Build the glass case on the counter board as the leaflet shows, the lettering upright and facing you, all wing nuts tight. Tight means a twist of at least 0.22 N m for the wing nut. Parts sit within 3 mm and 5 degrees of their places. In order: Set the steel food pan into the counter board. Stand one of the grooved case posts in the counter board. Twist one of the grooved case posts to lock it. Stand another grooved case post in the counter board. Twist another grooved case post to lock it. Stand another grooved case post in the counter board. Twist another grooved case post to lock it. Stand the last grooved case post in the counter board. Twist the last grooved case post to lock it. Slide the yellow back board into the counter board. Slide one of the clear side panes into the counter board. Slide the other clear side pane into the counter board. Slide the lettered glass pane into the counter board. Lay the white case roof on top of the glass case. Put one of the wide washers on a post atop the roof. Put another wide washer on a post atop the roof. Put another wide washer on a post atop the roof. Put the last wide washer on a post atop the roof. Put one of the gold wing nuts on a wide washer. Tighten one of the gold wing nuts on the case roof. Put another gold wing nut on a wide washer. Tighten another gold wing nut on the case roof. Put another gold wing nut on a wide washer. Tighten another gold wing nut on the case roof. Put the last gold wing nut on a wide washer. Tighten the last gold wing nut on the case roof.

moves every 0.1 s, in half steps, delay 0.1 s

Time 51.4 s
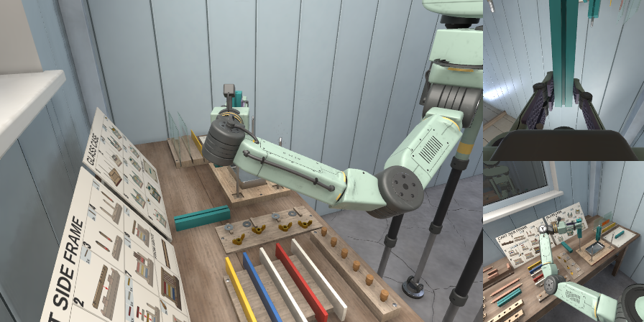C527 R498554440508500600400500508029e578583378

R500540500
R500566500
R498598501
R496614500e517542509
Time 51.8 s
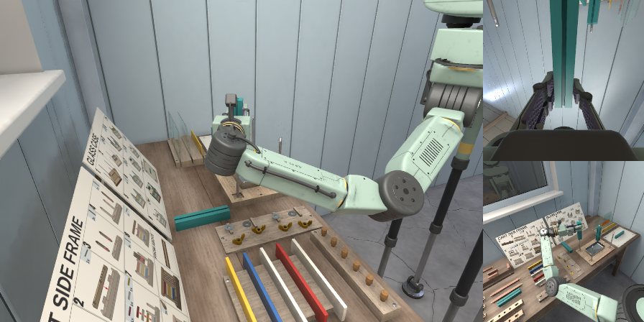C527 R498563440508500600400499508029e579587379

R502594499e514532508
R502590499
R500592500
R500584500
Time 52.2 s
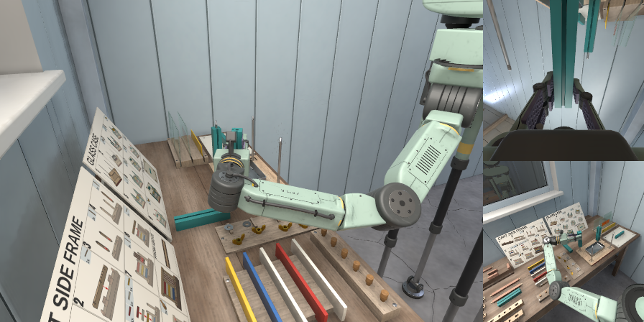C527 R498583440508500600400500508029e582595382

R500564500
R499542498
R499524498
R502508499
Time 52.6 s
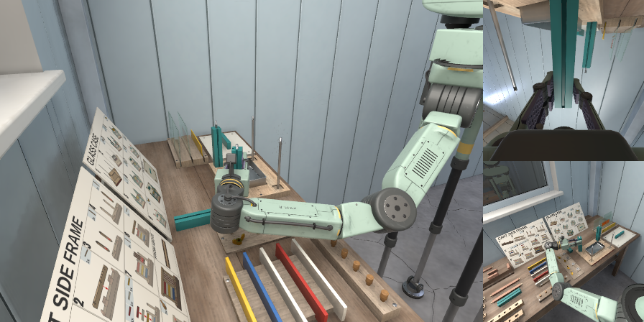C527 R498596440508500600400500508029e583600385

R502502499
hold
hold
R500500500500500500518
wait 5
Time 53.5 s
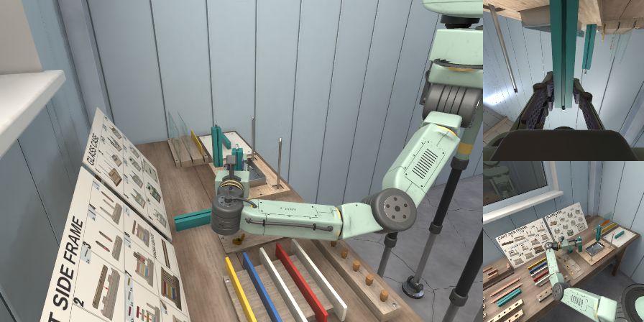C527 R498596440508500600400500508029e583600385

hold
hold
hold
hold
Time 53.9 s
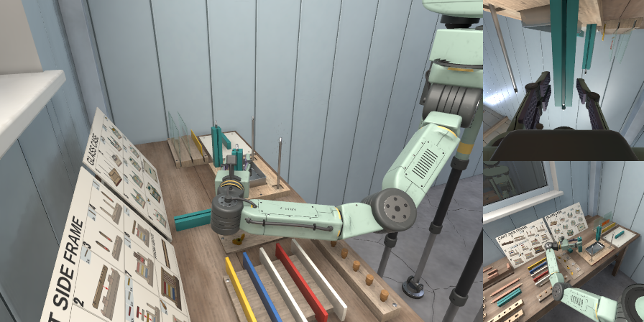C527 R498596440508500600400500508047e583600385

R500500500497500502500
R500498500489500502500
R501496502476500502500e500472477
R501496502458500504500
